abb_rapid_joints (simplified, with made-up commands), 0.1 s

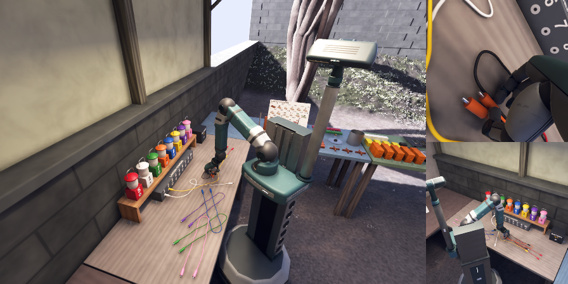R joints 82 54 126 -31 -32, 115 -413 764, -32 0 -95, 54 -82 -18, 1, tips 17 35 106, 18 58 108, 6 44 74. Torso joints 688. Base. Camera 815 560 1752, -51 -70 -51, -82 58 2
MoveAbsJ [81.7,54.2,126.3,-30.6,-31.8], v10, fine, tool0;
g_MoveTo 0.6;
Set_thumb [17.4,35.0,106.1];
Set_index [18.4,57.5,107.8];
Set_middle [6.2,43.6,73.6];
Set_torso [688.4];
Set_base [0.0,0.0,0.0];

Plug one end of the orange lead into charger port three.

MoveAbsJ [81.6,54.8,126.0,-31.0,-31.8], v30, fine, tool0;
g_MoveTo 0.0;
Set_thumb [17.8,35.7,106.4];
Set_index [18.7,58.8,107.7];
Set_middle [6.1,43.3,74.8];
Set_base [-0.1,0.0,0.0];
